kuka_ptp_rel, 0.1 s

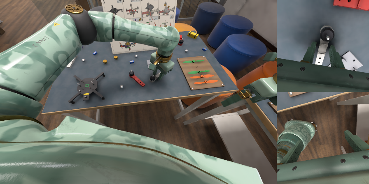R joints 121 76 -107 130 131 -108 67, 374 -320 116, -1 0 -100, 37 -93 -1, 110. L joints 99 7 -103 81 119 -93 63, 503 -8 16, 0 0 -100, 62 79 0, 35. Torso joints 278. Base. Head 14 62. Camera 154 16 434, 46 12 -88, 25 -97 0

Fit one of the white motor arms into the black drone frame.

L: GRIP(9.3)
